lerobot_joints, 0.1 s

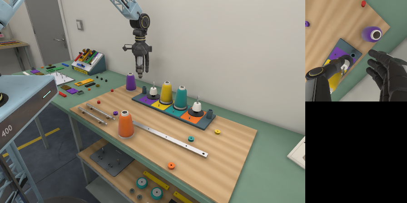R joints -63 43 -13 91 11 47 -39, 499 593 164, 1 0 -100, 9 100 0, 67, tips 0 -46 176, 30 44 178, 0 44 178, -30 44 178. Torso joints 592. Base. Camera 531 -416 526, 3 87 -49, 100 -3 2
{"j1.pos": -62.5, "j2.pos": 43.0, "j3.pos": -12.9, "j4.pos": 90.6, "j5.pos": 11.3, "j6.pos": 47.3, "j7.pos": -39.4, "grip.pos": 44, "thumb_x.pos": 0.0, "thumb_y.pos": -45.9, "thumb_z.pos": 175.8, "index_x.pos": 30.3, "index_y.pos": 43.5, "index_z.pos": 178.0, "middle_x.pos": 0.0, "middle_y.pos": 44.5, "middle_z.pos": 178.0, "ring_x.pos": -30.3, "ring_y.pos": 44.0, "ring_z.pos": 177.8, "t1.pos": 592.1, "forward.pos": 0.0, "left.pos": 0.0, "turn_left.pos": 0.0}

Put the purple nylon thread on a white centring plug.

{"j1.pos": -65.5, "j2.pos": 43.3, "j3.pos": -11.7, "j4.pos": 89.7, "j5.pos": 10.5, "j6.pos": 47.6, "j7.pos": -37.9, "grip.pos": 44, "thumb_x.pos": 0.0, "thumb_y.pos": -46.3, "thumb_z.pos": 175.8, "index_x.pos": 30.3, "index_y.pos": 43.8, "index_z.pos": 178.0, "middle_x.pos": 0.0, "middle_y.pos": 44.1, "middle_z.pos": 178.0, "ring_x.pos": -30.3, "ring_y.pos": 43.6, "ring_z.pos": 177.8, "t1.pos": 592.1, "forward.pos": 0.0, "left.pos": 0.0, "turn_left.pos": 0.0}
